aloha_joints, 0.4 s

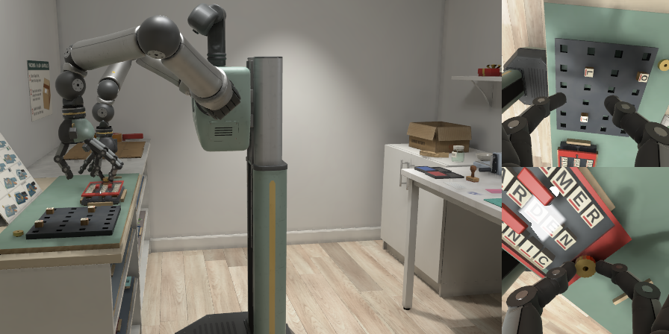R joints 123 21 -130 119 -53 15 -141, 450 -111 73, 0 0 -100, 80 -60 0, 20, tips 0 -19 145, 23 104 128, 0 18 146, -23 104 128. L joints 140 54 -135 113 -80 26 -40, 459 349 180, -6 1 -100, 100 1 -6, 43, tips 0 31 145, 23 -103 129, 0 -30 146, -23 -102 129. Torso joints 658. Base. Camera 216 1772 454, -15 -97 -19, -99 16 0
[2.439, 0.938, -2.357, 1.976, -1.396, 0.453, -0.693, 0.34, 0.000, 0.031, 0.145, 0.023, -0.103, 0.129, 0.000, -0.030, 0.146, -0.023, -0.102, 0.129, 2.152, 0.369, -2.266, 2.080, -0.920, 0.256, -2.463, 0.16, 0.000, -0.019, 0.145, 0.023, 0.104, 0.128, 0.000, 0.018, 0.146, -0.023, 0.104, 0.128, 0.658, 0.000, 0.000, 0.000]

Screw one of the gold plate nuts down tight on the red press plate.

[2.439, 0.939, -2.357, 1.976, -1.397, 0.453, -0.693, 0.35, 0.000, 0.031, 0.145, 0.023, -0.103, 0.129, 0.000, -0.030, 0.146, -0.023, -0.102, 0.129, 2.058, 0.432, -2.142, 2.064, -1.059, 0.225, -1.617, 0.04, 0.000, -0.008, 0.141, 0.023, 0.103, 0.129, 0.000, 0.006, 0.142, -0.023, 0.103, 0.129, 0.658, 0.000, 0.000, -0.001]
